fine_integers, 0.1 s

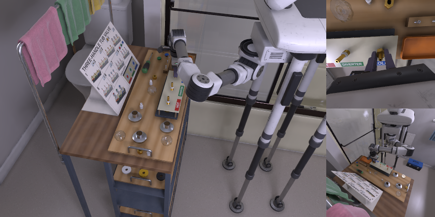R 573 -121 93, 0 0 -100, -2 -100 0, 22. Camera 663 1103 1096, -2 -69 -72, -100 1 2
57290,-12061,9317,31386,-375,-38,2151

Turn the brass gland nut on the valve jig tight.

57293,-12060,9317,30369,-7958,-47,1586
